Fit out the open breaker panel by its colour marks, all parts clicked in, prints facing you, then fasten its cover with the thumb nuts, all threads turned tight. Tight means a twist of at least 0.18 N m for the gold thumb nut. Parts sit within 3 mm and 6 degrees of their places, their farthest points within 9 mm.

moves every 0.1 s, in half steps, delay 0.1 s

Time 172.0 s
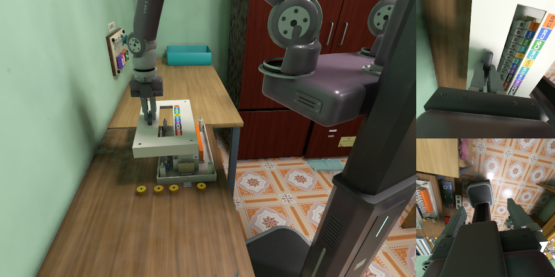C531 R583538505500600500589500546094e615439460 L460593428499600500599501514013e486472419

L552544502
L525538501
L510520499
L505504499
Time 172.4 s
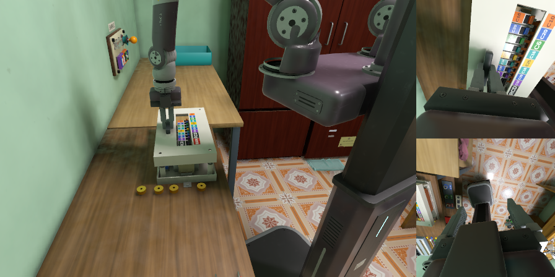C531 R583538505500600500589500546094e615439460 L466601429500600500599500513013e484477422

hold
hold
hold
L502502501501502498500
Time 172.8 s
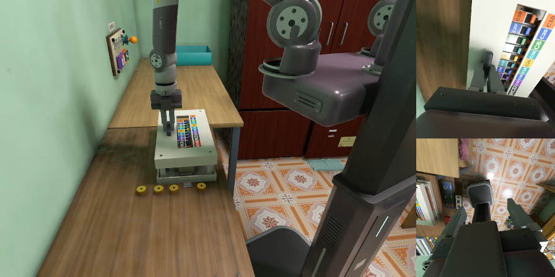C531 R583538505500600500589500546094e615439460 L467602429500600500599500513013e484477422

L502510501
L503512499
L505512499
L504512500
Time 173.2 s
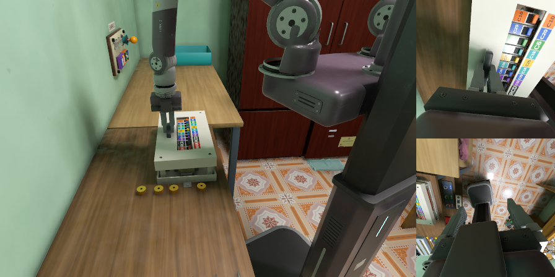C531 R583538505500600500589500546094e615439460 L466604429501600500599499512013e483480422

L503512499
L503514499
L503514499
L503514499
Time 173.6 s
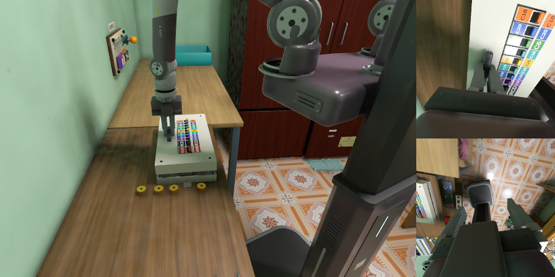C531 R583538505500600500589500546094e615439460 L466609429500600500599500512013e481484423

L503512499
L503506499
hold
hold
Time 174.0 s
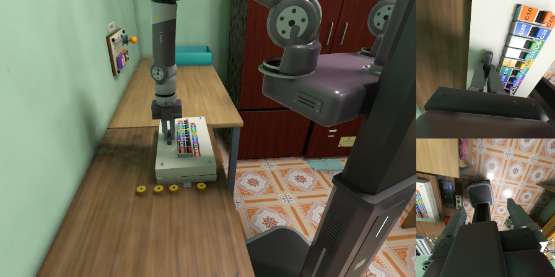C531 R583538505500600500589500546094e615439460 L466611429500600500599500512013e481486423

hold
L504500498498500499512
hold
L503500499
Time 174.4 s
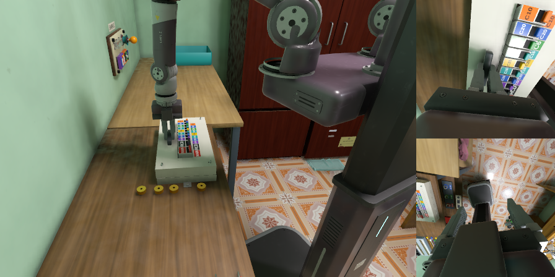C531 R583538505500600500589500546094e615439460 L467611429500600500599500512025e481486423

hold
L503494499
L503476499
L504458498
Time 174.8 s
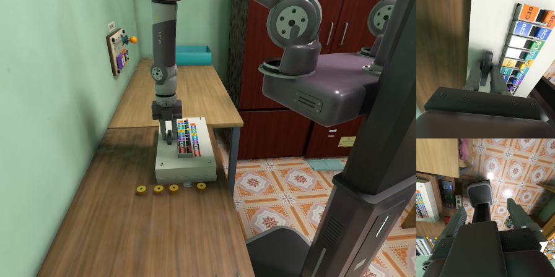C531 R583538505500600500589500546094e615439460 L467610429501600500599500512025e481484423

L505444487502498501500
L508440470500496500516
L514456444500492500500
L520478417500486500500
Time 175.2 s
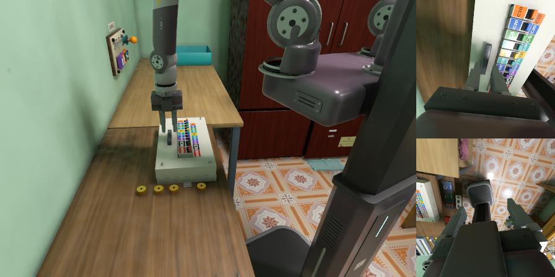C531 R583538505500600500589500546094e615439460 L468598423500600500599500515041e485474417

L522490402501484498500
Re500502500 L522492397500484500500e485488422
Re500504500 L524496394499484502500e482492418
L526502395498484503500e487500414
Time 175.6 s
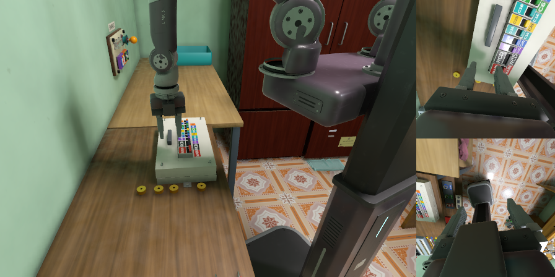C531 R583538505500600500589500546094e615439460 L472597404500600500597500525041e482471400

L524518403496486511500e490516418
L520534410492486521500e486534425
L511546428488490528500e478556446
L504550454486494531500e472572468
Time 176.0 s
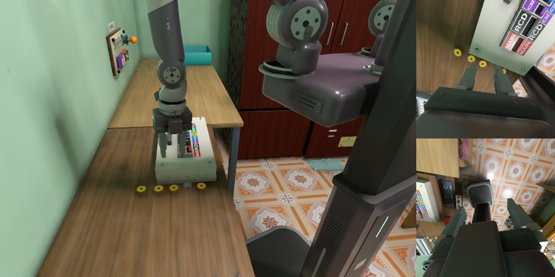C531 R583538505500600500589500546094e616440460 L475602384489599497593511535041e480477384

L500548477487496530500
L499540490488498525500
L499522497
L503506499497500505500
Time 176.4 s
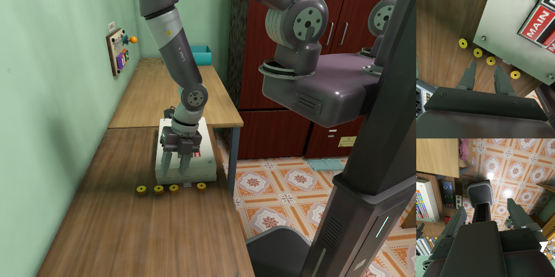C531 R583538505500600500589500546094e616440460 L475611379472595489588531536041e475490383

hold
hold
L501514498501500503500
L498528499
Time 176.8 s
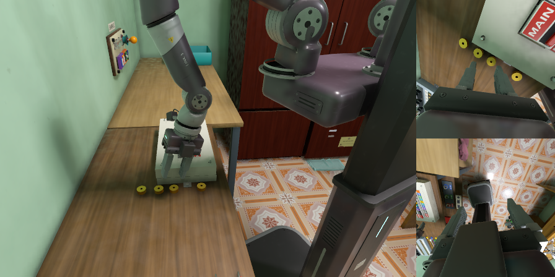C531 R583538505500600500589500546094e616440460 L475612379470595488588532536041e475492383

L500540500
L503546499
L504542500
L503530499
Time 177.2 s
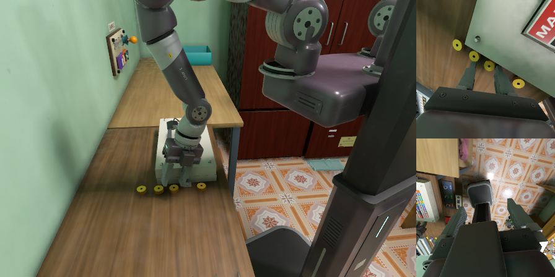C531 R583538505500600500589500546094e616440460 L475622379470595488588532536041e473502383

L503514499
hold
L502500501500502500460
L502500501500502500460
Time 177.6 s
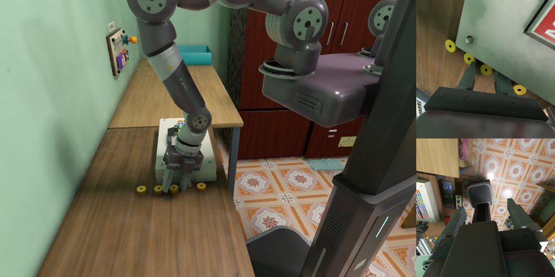C531 R583538505500600500589500546094e616440460 L475624379470595488588532536041e473504382

hold
hold
hold
hold
L503482499504498493500
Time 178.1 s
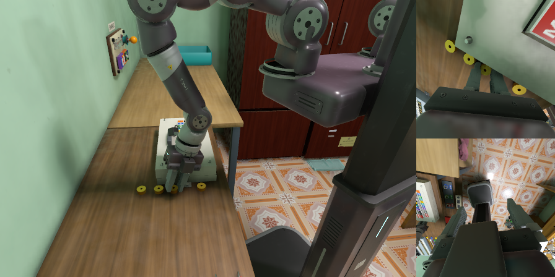C531 R583538505500600500589500546094e616440460 L475624379470595489588532535024e473504382

L503462502507496483500
L502446504510494475500
L503436506512490472500
L501438510512482475500
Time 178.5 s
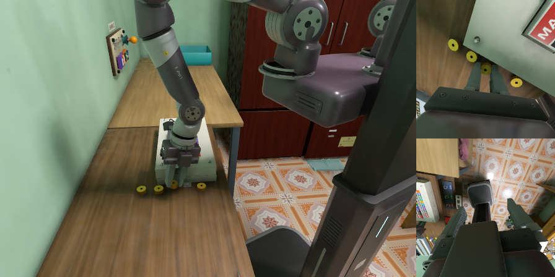C531 R583538505500600500589500546094e616440460 L475616380483598493590519540023e475489382

L495446513510476478500
L489458515507472483500
L488468514507468488500
L488478514504466493500
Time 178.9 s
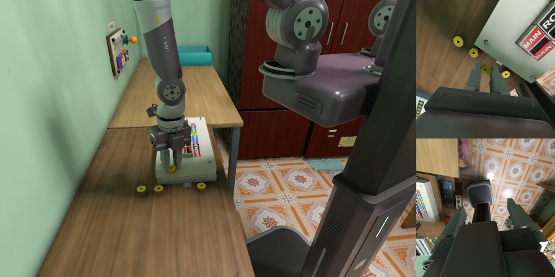C531 R583538505500600500589500546094e616440460 L473606382497600498583503556023e478479384

L487486515502466497500
L484490516501466498500
L485494514500466500500
L483496513500466500500
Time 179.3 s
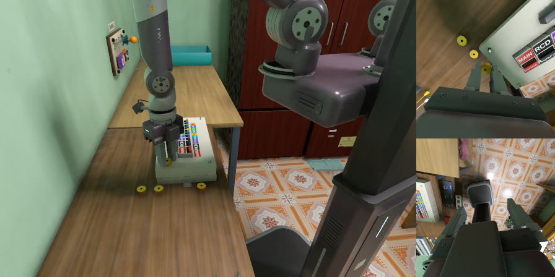C531 R583538505500600500589500546094e616440460 L470603386500600500566500575023e478477387

L483496513500466500500
Re500498500 L483498513500466500500e499502513
L483502513499468502500e499506513
L489506512500472500500e496510511
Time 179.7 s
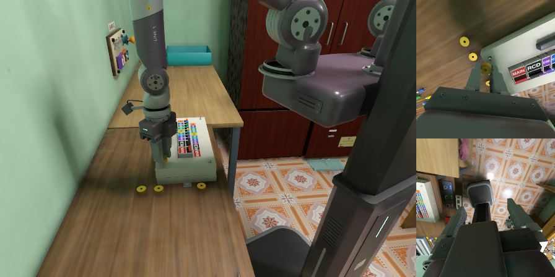C531 R583538505500600500589500546094e615439460 L466604389500600500545499589023e477478390

L491510508500478500500
L495506504500488500500
hold
L503498499
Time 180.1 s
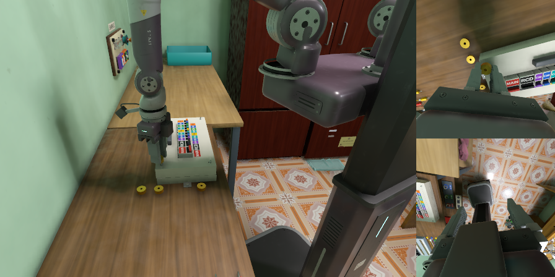C531 R583538505500600500589500546094e615440460 L464605390500600501533499595023e476480391

hold
hold
L504500500
L507504500
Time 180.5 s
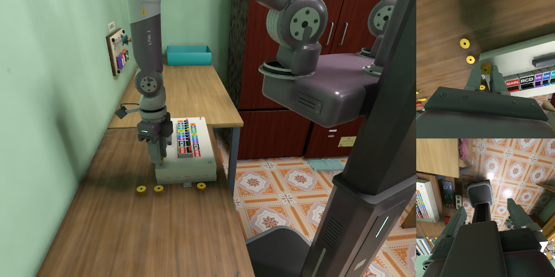C531 R583538505500600500589500546094e616440460 L464606390500600501533499594023e476480391

L507506500
L506504501
L508504502
L507504500
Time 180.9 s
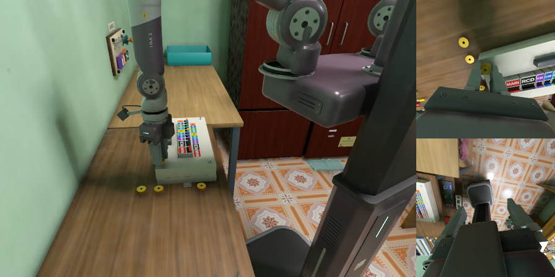C531 R583538505500600500589500546094e616440460 L466607391500600500533499594023e476481391

L504506500
L504508500
hold
hold
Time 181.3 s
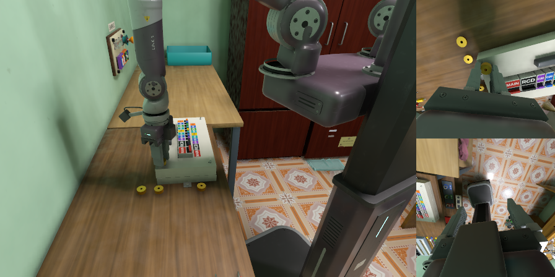C531 R583538505500600500589500546094e615440460 L466608391500600500533500594023e476482391

hold
hold
L502502497
L502504497499506502500
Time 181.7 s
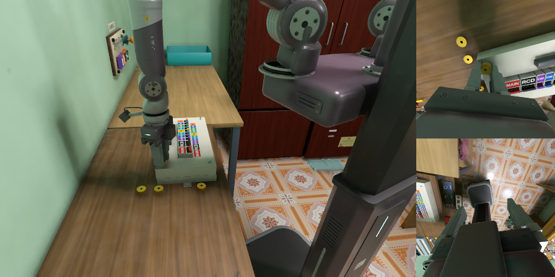C531 R583538505500600500589500546094e615440460 L466608391501600501533499594023e476482391

L502504497499544502500
L502504497500586500500
Re500498500 L502504497502606501500e507506500
L502504497502610501500
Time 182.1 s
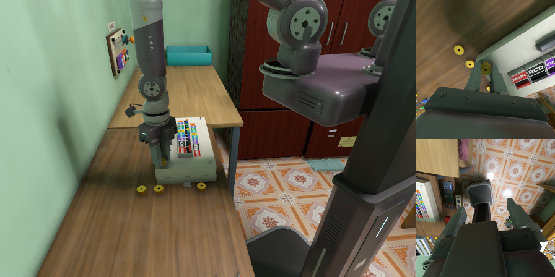C531 R583538505500600499589500546094e615439460 L466609391500600500575500567023e476483392

Re500498500 L500502496503612499500e506506497
L500502496503612499500
Re500498500 L502502497503612499500e506504497
L502502497501610498500
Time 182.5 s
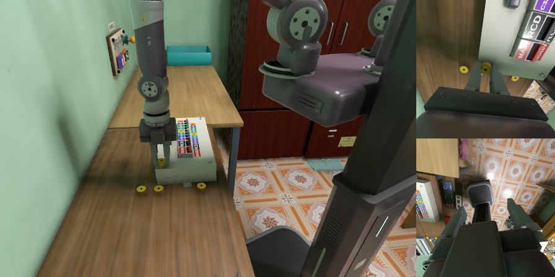C531 R583538505500600500589500546094e615439460 L466609391500600500598500482022e477483392

L503502495501610498500
L503502495501612498500
L503502495501612498500
L503502495501612498500
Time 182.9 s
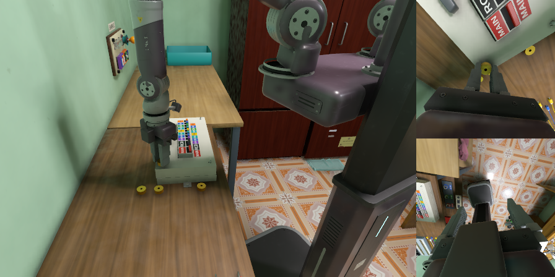C531 R583538505500600500589500546094e615439460 L466609391499600500563500422022e476483392

L503502495501612498500
L503502495501612498500
L503502495501610498500
L504500493500610500500
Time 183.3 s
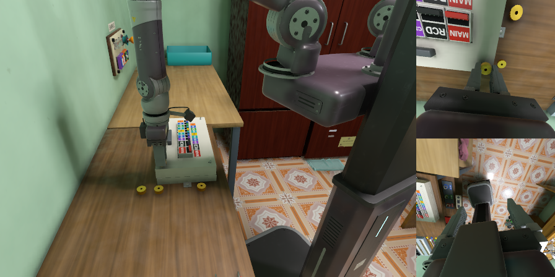C531 R583538505500600500589500546094e615439460 L466609392500600500487500401022e475483391

L504500493500612500500
L504500493498612499500
L504500493498612499500
L504500493500612500500
